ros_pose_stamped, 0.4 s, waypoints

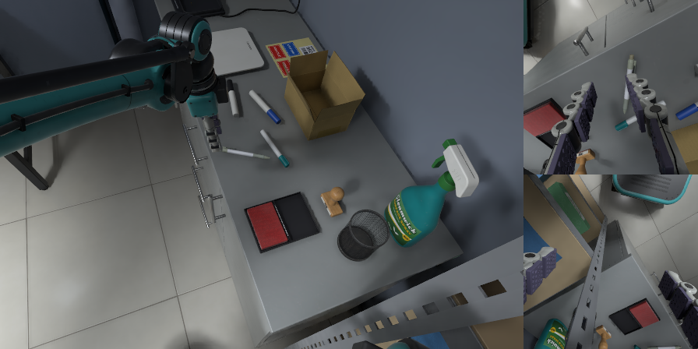R 379 -205 222, 0 0 -100, 0 100 0, 116. L 742 151 110, 6 -12 -99, 87 49 -1, 38. Camera 354 -93 697, 50 16 -85, 41 -91 7
right_pose: {position: {x: 0.3786, y: -0.2053, z: 0.2221}, orientation: {x: 0.000, y: -1.000, z: 0.000, w: 0.000}}
right_gripper: {position: 0.1160}
left_pose: {position: {x: 0.7425, y: 0.1511, z: 0.1096}, orientation: {x: 0.503, y: 0.862, z: -0.037, w: 0.057}}
left_gripper: {position: 0.0383}

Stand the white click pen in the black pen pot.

right_pose: {position: {x: 0.3786, y: -0.2053, z: 0.2220}, orientation: {x: 0.000, y: -1.000, z: 0.000, w: 0.000}}
left_pose: {position: {x: 0.7809, y: 0.1475, z: 0.0422}, orientation: {x: 0.609, y: 0.788, z: -0.055, w: 0.069}}
